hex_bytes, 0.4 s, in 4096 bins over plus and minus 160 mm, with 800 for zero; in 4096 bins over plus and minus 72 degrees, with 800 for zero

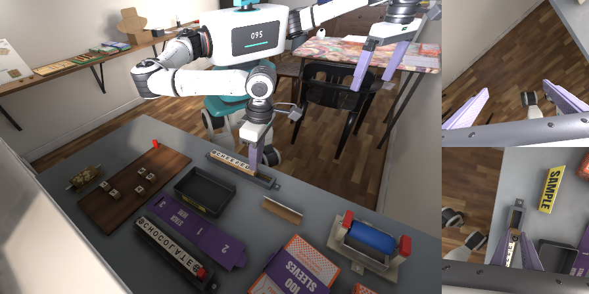R 73 449 431, -1 100 1, -52 0 -85, 23. L 461 298 619, 0 100 0, -92 0 -39, 128. Camera 526, -5 66 75, 100 8 0

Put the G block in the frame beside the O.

8A47BD8397FE7FE86EE22800801800800800800000
